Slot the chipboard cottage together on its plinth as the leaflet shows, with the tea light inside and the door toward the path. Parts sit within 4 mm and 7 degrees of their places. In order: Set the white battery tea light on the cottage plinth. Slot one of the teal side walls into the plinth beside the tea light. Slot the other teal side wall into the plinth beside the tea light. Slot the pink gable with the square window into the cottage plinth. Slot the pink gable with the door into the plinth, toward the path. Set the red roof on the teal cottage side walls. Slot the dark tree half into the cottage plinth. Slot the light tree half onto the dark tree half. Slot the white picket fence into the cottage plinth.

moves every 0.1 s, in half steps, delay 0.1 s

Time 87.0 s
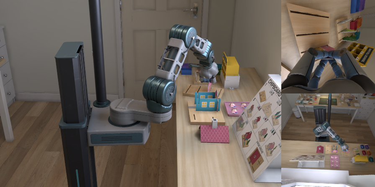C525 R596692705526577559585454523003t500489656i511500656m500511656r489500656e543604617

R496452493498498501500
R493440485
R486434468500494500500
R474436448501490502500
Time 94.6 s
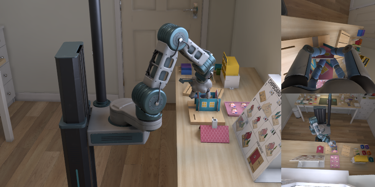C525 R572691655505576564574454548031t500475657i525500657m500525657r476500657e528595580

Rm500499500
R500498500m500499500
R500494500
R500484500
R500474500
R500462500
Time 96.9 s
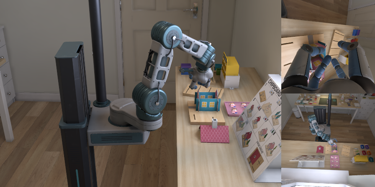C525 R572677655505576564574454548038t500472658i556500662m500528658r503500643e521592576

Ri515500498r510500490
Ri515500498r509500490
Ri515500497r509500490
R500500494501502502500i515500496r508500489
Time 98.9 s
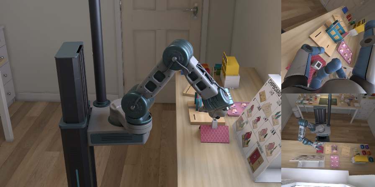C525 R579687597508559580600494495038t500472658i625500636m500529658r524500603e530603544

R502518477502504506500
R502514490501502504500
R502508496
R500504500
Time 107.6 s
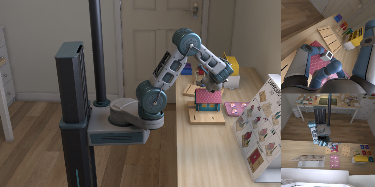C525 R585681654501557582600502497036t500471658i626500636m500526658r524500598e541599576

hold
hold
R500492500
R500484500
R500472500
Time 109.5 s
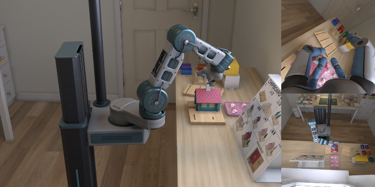C525 R585667659501557582600499499030t500475658i583500657m500525658r479500656e536595578

R500500605499486474500i488500500
R502510608499486474500i488500500
R507518607499486474500i488500500
R516520605499486474500i488500500
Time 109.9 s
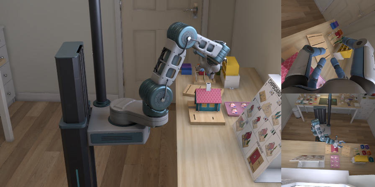C525 R586666680502558582598483510030t500475658i568500658m500525658r476500657e539596589

R523520604499488477500i488500500
R530518603500490479500i488500500
R536518601499492480500i488500500e535536572
R540516600500492482500i488500500
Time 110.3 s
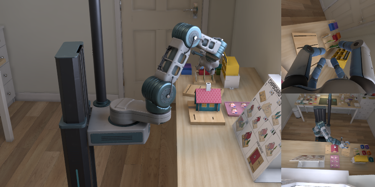C525 R590670702504558582592467519030t500475658i554500658m500525658r476500657e546600605

R542516598500492482500i488500500
R546516597500492482500i487500500
R546518597500492484500i487500500
R547520596500492484500i487500500
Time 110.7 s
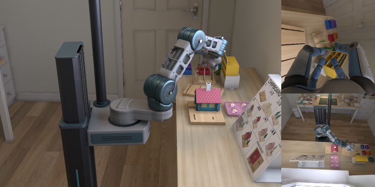C525 R598673723505558582586455526030t500475658i539500658m500525658r476500657e554609621

R544522592500494484500t500501499i499500499m500498499r502500499
R539522583500494484500t500504498i497500497m500493497r506500497
R533522569500494487500t500499500i495500500m500501500r499500500
R527522553501496489500t500499501m500502501r498500501
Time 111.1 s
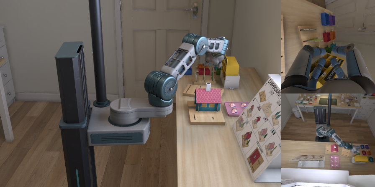C525 R607678743506558581579447532027t500477657i531500657m500523657r478500656e561622638

R518520537501498492500t500498501
R511516522
R506512510500500497500i499500500
R504508505
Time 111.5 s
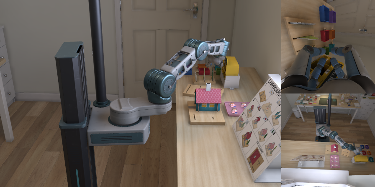C525 R611682752507558581575443534030t500476657i525500658m500524658r476500657e563630646

R503504500
hold
R500502500
hold
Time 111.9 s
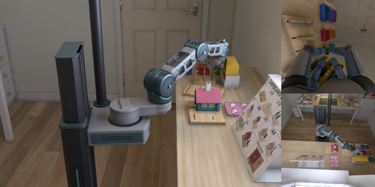C525 R611683753508558581574442534030t500476657i525500658m500524658r476500657e564631647

hold
hold
R500510497
R500522497
R500536497
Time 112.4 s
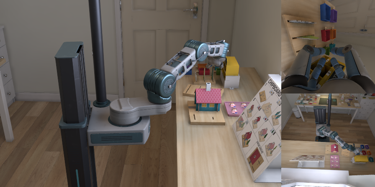C525 R611685752508558581574442534030t500476657i525500658m500524658r476500657e564631647

R500546500502500499500
R500544500
R500532500
R500520500
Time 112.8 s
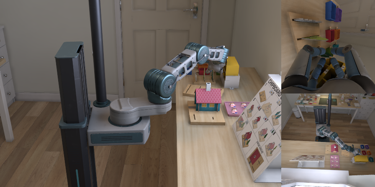C525 R612693752508557582574442534030t500476657i525500658m500524658r476500657e565634647

R500510500
R500504500
hold
hold
Rt500505500i495500500m500495500r505500500
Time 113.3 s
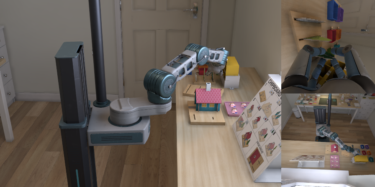C525 R612695752508557582574442534030t500476657i525500658m500524658r476500657e565636648

hold
Rt500505500i495500500m500494500r505500500
Rt500505500i495500500m500494500r505500500
Rt500505500i495500500m500495500r505500500
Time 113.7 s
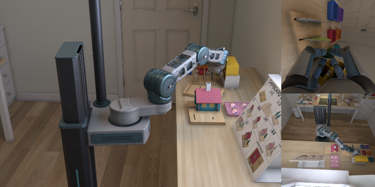C525 R612695752508557582574442534019t500481657i520500658m500519658r481500657e565636648

Rt500505500i495500500m500494500r505500500
Rt500505500i495500500m500494500r505500500
Rt500505500i495500500m500494500r505500500
Rt500500499i494500500m500499500r501500500
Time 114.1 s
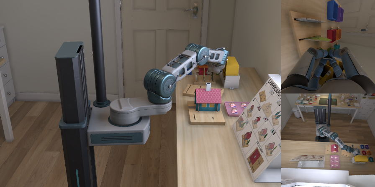C525 R612695752508557582574442534008t500486658i515500658m500513658r486500658e565636648

Rt500508495i487500493m500486492r513500493
Rt500517489i476500483m500473482r525500483
Rt500523485i467500474m500465473r534500474
Rt500521486i469500476r532500476
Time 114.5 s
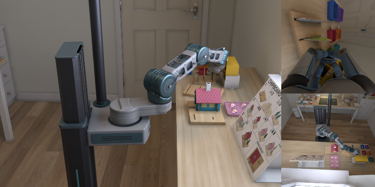C525 R612695752508557582574442534004t500489656i512500657m500511657r488500657e565636648

R499492498t500520487i470500477m500467475r531500477
R499484498t500520488
R498470491
R496460483
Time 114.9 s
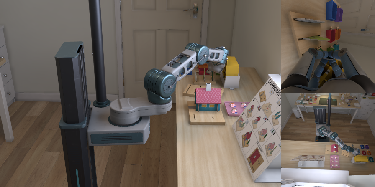C525 R611693752508557582574442534003t500489656i511500656m500511657r489500656e565635647

R491456458e491458458
R488456434e489450438
R484456414e485444424
R479460405
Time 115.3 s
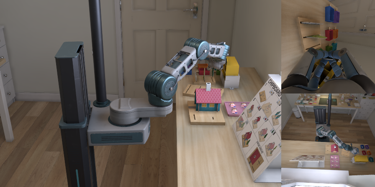C525 R610684741509557582574441533003t500489656i511500656m500511657r489500656e563626639

R477464399
R477464396498498501500
R479466395
R479468395
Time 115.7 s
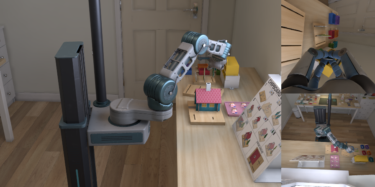C525 R605676720508557582574441533003t500489656i511500656m500511657r489500656e558614621

R479468395
R479468395
R479468395
R479468395
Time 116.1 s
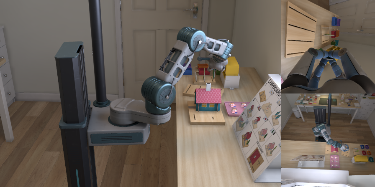C525 R600670698508557582574441533003t500489656i511500656m500511657r489500656e550605604

R479468395500496503500
R480468396
R480468396
R479468395
